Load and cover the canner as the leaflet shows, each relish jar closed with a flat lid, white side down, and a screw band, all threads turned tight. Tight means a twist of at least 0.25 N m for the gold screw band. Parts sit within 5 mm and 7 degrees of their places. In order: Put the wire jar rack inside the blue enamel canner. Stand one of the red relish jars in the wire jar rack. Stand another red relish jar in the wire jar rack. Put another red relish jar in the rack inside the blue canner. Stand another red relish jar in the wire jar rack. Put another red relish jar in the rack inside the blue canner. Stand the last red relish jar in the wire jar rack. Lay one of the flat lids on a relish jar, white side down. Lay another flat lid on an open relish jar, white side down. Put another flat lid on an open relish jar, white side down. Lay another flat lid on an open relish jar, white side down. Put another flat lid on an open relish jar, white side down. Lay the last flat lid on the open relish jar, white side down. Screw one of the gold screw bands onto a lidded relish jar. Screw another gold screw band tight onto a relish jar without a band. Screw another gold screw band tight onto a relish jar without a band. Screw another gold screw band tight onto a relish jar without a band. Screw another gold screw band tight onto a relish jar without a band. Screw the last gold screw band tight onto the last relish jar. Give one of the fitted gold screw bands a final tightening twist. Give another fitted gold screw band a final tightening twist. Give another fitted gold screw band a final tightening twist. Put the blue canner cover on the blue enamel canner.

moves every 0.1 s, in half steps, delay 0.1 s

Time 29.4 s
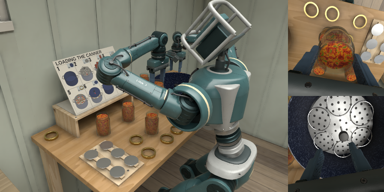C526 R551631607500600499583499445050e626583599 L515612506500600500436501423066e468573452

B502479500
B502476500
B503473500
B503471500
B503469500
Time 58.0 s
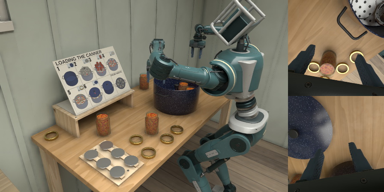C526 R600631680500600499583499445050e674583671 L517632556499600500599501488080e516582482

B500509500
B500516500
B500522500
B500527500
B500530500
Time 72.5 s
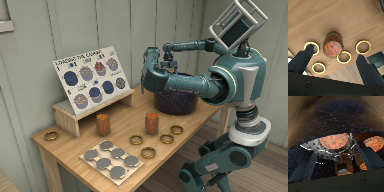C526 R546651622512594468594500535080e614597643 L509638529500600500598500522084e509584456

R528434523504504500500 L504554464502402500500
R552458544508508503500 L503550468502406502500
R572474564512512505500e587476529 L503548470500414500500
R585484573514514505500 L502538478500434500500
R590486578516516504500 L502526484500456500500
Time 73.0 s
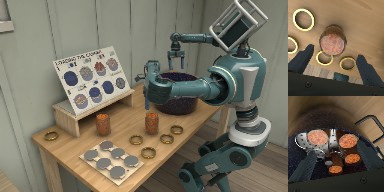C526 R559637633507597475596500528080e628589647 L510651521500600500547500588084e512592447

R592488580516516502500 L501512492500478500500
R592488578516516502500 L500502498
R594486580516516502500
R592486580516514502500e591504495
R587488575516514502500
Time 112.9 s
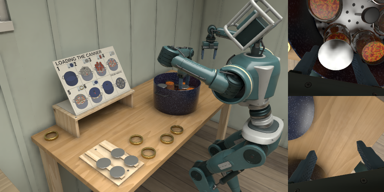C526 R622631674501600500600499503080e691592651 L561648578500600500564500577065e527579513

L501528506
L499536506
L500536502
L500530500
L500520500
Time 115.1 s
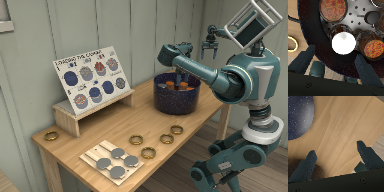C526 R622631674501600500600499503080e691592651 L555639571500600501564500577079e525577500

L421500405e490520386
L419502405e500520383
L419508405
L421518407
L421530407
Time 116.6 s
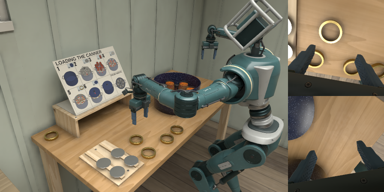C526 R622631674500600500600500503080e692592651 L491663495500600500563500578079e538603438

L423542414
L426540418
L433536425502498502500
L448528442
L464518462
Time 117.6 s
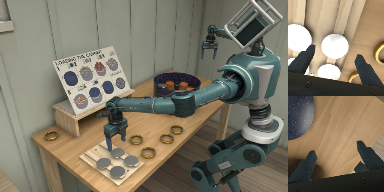C526 R622631674501600500600499503080e692591651 L468676469500600500562500578079e535604442

hold
hold
L500500502
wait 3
L502514496
L503528492
L501540492
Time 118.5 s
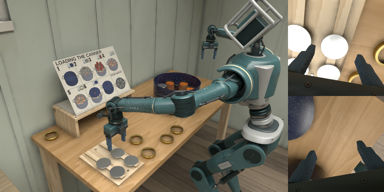C526 R622631674501600500600499503080e692591651 L468677469500600500562500578079e535604442

L500546498
L500540500
L500528500
L498514500
hold
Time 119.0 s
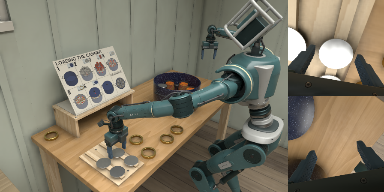C526 R622631674501600500600499503080e692591651 L468687468500600500562500578079e534606444

hold
L500498500500500500477
hold
L500500500
hold
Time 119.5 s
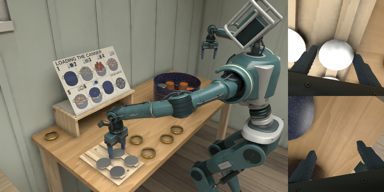C526 R622631674501600500600499503080e692591651 L468688468500600500562500578067e534606444

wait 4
L502502500
hold
L500502498
hold
hold
L502482502
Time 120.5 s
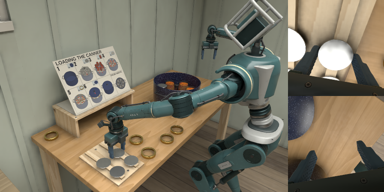C526 R622631674501600500600499503080e692591652 L468688468500600500562500578065e534606444

L505462507
L518448520
L534442538
L552446560
L564454577498502498500
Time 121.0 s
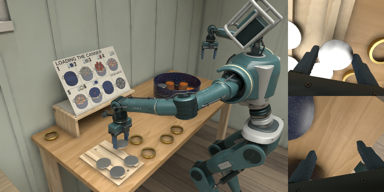C526 R622631673501600500600499503080e692591652 L476674476499600500562500578065e538604438

L570456586
L573458586
L573460586
L573460588
Re500500498 L573460588e479480524
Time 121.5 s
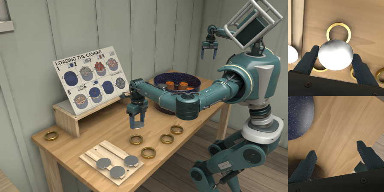C526 R622631673501600500600499503080e692591652 L495663500499600500563501578065e538603439

L573458588
L573456588500500500500
L573460588
L573460588e466464561
L573458588e467458569
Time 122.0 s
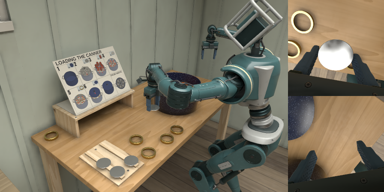C526 R622631674501600500600499503080e692591651 L514652522499600500563501578065e532597448

L573458588e470454575
L573460588e475450584
L573464588500502500500
L575468592
L575482592
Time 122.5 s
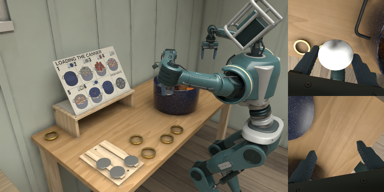C526 R622631674501600500600499503080e692591651 L536640549499600499563501578065e524582476

L577492594
L579498595e508470613
L577500594e518474615
L577500594e524482613
L575502592e533488610
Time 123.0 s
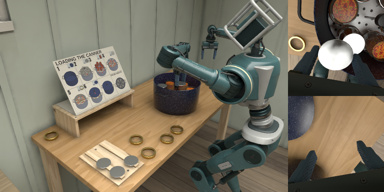C526 R622631674501600500600499503080e692592651 L556639572500600499563501577065e525576502

L575502592e539494605
L573504590e546498599
L557516570
L539530550
L521538530
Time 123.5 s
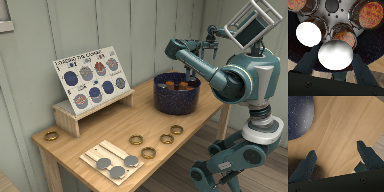C526 R622631674501600500600499503080e692591651 L576643595500600499563501577065e538576532

L508538515
L502524504
L500510500
hold
hold
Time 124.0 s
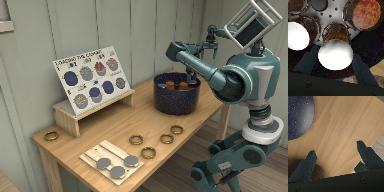C526 R622631674501600500600499503080e692591651 L577648597500600500563500577065e539579535

hold
hold
L500498500
L498498500
L498498500
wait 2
L502514502
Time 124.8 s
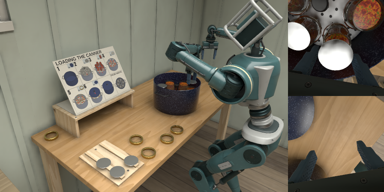C526 R622631674501600500600499503080e692591651 L577648597500600500563500577065e538579535

L502528504
L502536504
L500536502
L500530500
L500520500
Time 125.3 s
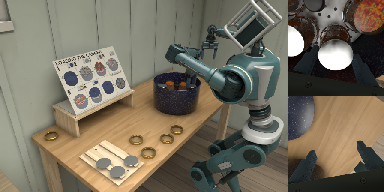C526 R622631674501600500600499503080e692591651 L577657598500600500563500577065e538583537

L500510500
hold
hold
hold
L500500500500500500510
L500500500500500500509
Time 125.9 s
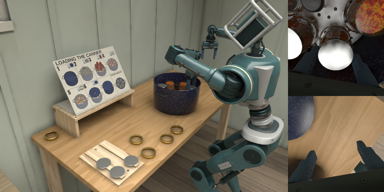C526 R622631674501600500600499503080e692591651 L577658597500600500563500577065e538584537

hold
hold
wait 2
L500478500e504482496
L500454500
L496432496
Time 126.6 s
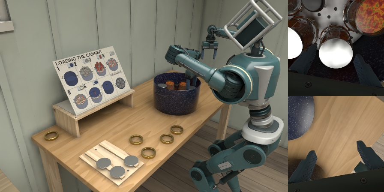C526 R622631674501600500600499503080e692592651 L577656597500600500563500577074e538582537

L491424487500500500505
L477438471
L461464452e474478443
L439482429e460486417
L425494412e452500397
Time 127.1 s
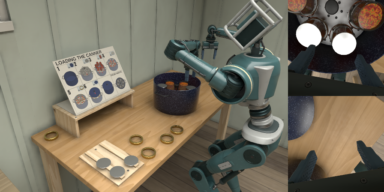C526 R622631674500600500600500503080e692591651 L570640589500600500563500577079e533574522

L420498403e455508387
L418500401e464512382
L418500401e474518379
L418500401e485524378
L418502403e494528381
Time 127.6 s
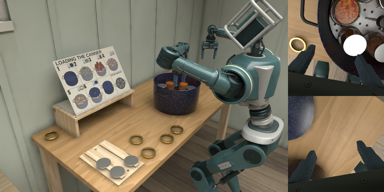C526 R622631673501600500600499503080e692592651 L548639563500600501563499577079e523578489

L418506403e504532386
L418514401e511540391
L420524403e519542397
L419532405
L419536405498498500500
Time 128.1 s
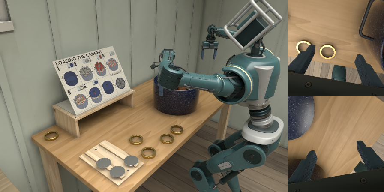C526 R622631674500600500600500503080e692592651 L528642539500600501563499577079e526587464

L419536407
L419536407
L419538405
L419538405500500500500
L421536407
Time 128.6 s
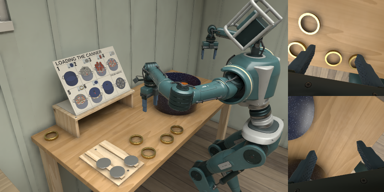C526 R622631674501600500600500503080e692592651 L504653510501600500563500578079e536601442

L419536407
L419534407
L421534407
L421536409500498502500
L421536409e491496511
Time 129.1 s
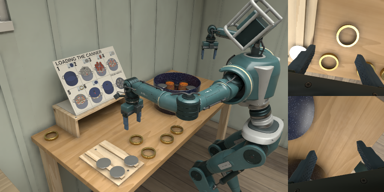C526 R622631674500600500600500503080e692592651 L482663484501600500563499578079e539604438

L421536409e482492522
L419536409500500502500e472494533
L422534416e465496547
L430530422500500502500e460502556
L444522440e462510558
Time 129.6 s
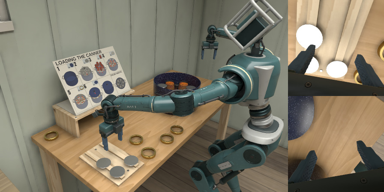C526 R622631674501600500600499503080e692592651 L461673459501600500562499578079e531603448

L460516460e467516551
L478508484500500502500e483512532
L490504497e493504513
hold
hold
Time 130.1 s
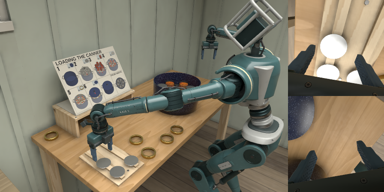C526 R622631674501600500600499503080e692591651 L454676451500600500562500578079e527606456

hold
hold
L501512492
L501526488
L501540492
L500546498
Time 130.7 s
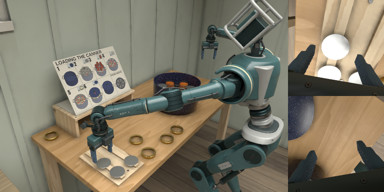C526 R622631674501600500600499503080e692591651 L454679450500600500562500578079e526607456

L500540502
L500528500
L500514500
hold
L500500500
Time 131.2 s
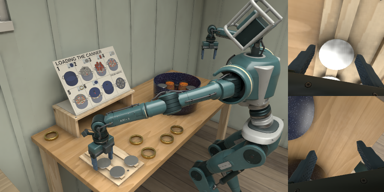C526 R622631674501600500600499503080e692591651 L454688450500600500562500578079e525612459

L500500500500500500477
hold
hold
hold
hold
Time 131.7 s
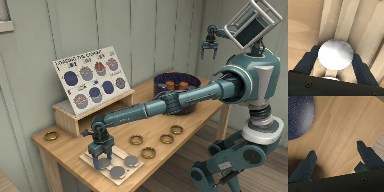C526 R622631674501600500600499503080e692591651 L454688450500600500562500578065e525612459

hold
L502478502
L505456509
L515446528
L529446553
L544450579
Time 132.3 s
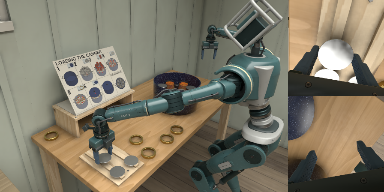C526 R622631674501600500600499503080e692591651 L456679455500600500562500578065e530605450

L552458596e526480464
L555462606
L557462608498500498500
L557462608
L557464610
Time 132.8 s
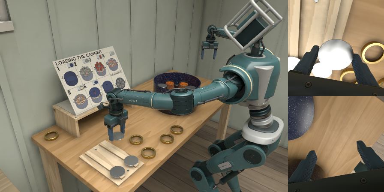C526 R622631674501600500600499503080e692592651 L471667482499600499562501578065e534601444

L559464611
L559464609e483476528
L557464610500502498500e478468540
L557462610
L557464608
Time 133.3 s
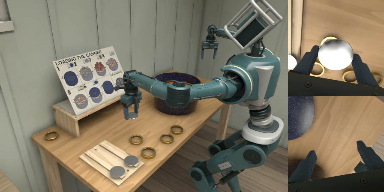C526 R622631673501600500600499503080e692592651 L485658509500600500562500578065e530596450

L557464608
L557464608
L557464608e480464576
L555464606e485460583
L555462608e489464589
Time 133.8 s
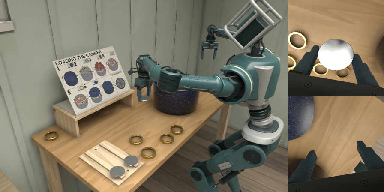C526 R622631674501600500600499503080e692592651 L503646543500600500563500578065e523586474

L557466610e494470594
L557474608e500476599
L557484610502502502500e506482601
L557494610e511490606
L559500613e521492611
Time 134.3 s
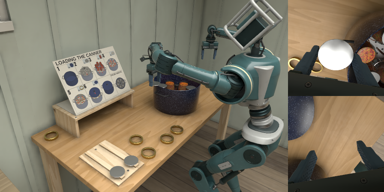C526 R622631674501600500600499503080e692591651 L519639573500600500563500577065e524580502

L559502613e529498612
L559500613e539500611
L559500613
L559500613
L555504608
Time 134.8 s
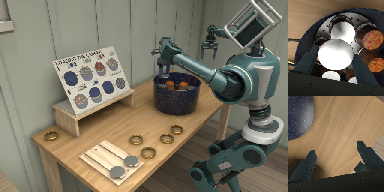C526 R622631673501600500600499503080e692592651 L534639601500600500563500578065e533580527

L545514587
L533528566
L516538540e532522538
L506540519
L502526504
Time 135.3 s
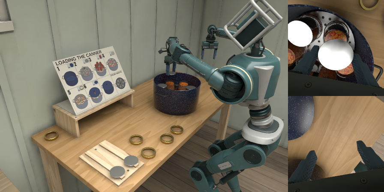C526 R622631674501600500600499503080e692591651 L545646623500600500563500578065e548588549

hold
L498500500
hold
L498502500
L496514496
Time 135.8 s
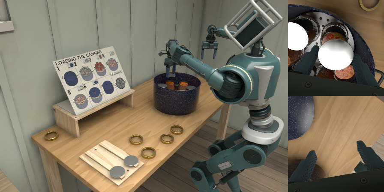C526 R622631674501600500600499503080e692591651 L545648624500600500563500577065e548589549

L493526493
L494536495
L496542498
L498534500
L500522500
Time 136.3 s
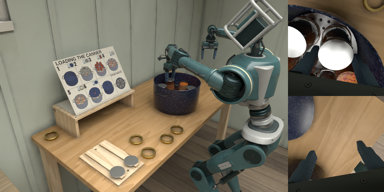C526 R622631674501600500600499503080e692591651 L544658623500600500563500577065e546593548

hold
L500502500
hold
hold
L500500500500500498510
L500500500500500498509
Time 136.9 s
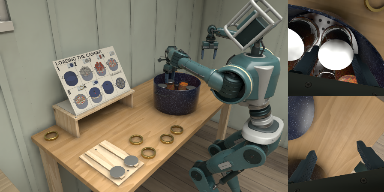C526 R622631674501600500600499503080e692591651 L544659623500600500563500577072e546594548

hold
hold
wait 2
L502480500
L500456500
L498434496e504462496
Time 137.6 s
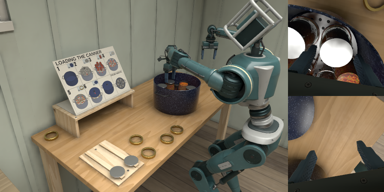C526 R622631674501600500600499503080e692591651 L544654623500600501563499577074e546592548

L493422489498500500505e505454490
L481434474
L466458456500500500500
L447478430
L433492411
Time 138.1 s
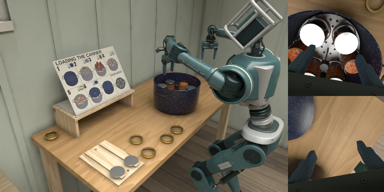C526 R622631674501600500600499503080e692591651 L538640615500600500563500577079e543584542

L428498400e442484403
L432500398
L433500392
L433500392
L435500393e476496399
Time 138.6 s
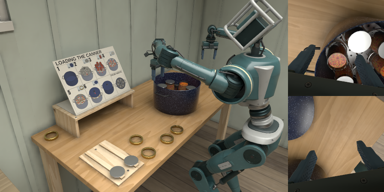C526 R622631674501600500600500503080e692592651 L519639587500600501563499577079e527581515

L441502391
L441506389
L441514389
L447524392e500520407
L449532390e505522410
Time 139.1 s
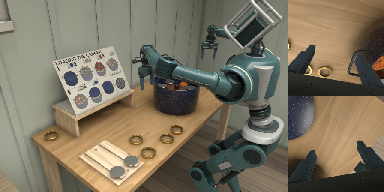C526 R622631674500600500600500503080e692591651 L501642553500600500563499577079e522585482

L451534388e511526413
L453536389500498500500e517530413
L455536387e520530420
L459534387
L461534387
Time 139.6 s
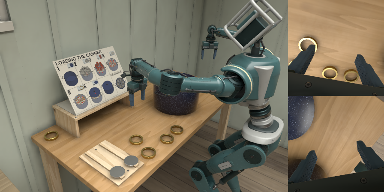C526 R622631674501600500600499503080e692591651 L488652522500600501563499578079e527593458

L464536386
L466536386
L468534386
L470534384
L472534382
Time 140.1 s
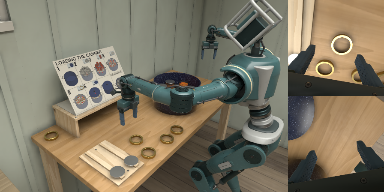C526 R622631674500600500600500503080e692591651 L480661493500600500563499578079e534600444

L474534383
L476534383
L480534383500498500500
L482534384
L486532388
